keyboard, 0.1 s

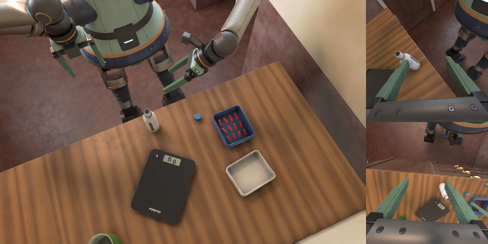R -323 654 455, 0 100 0, 92 0 39, 80. L -90 761 469, -75 66 -6, 13 23 96, 80. Camera 937, -6 92 38, 100 6 0

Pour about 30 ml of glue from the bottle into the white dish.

L> a2 f6 s7 i1 q3 j2
